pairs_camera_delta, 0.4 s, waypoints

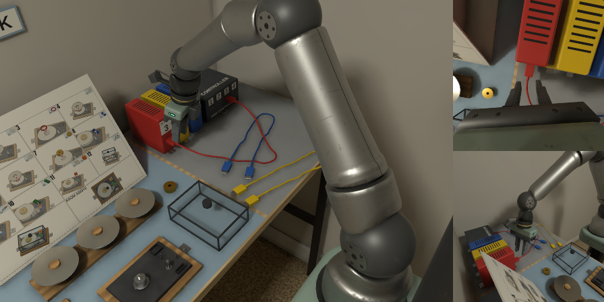R -128 -47 1074, -16 70 69, 39 -60 70, 30. Base. Camera 725, -5 -77 -64

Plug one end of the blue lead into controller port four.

position x=+40 y=+11 z=-17 rotation rx=-1.4 ry=-24.4 rz=-20.4
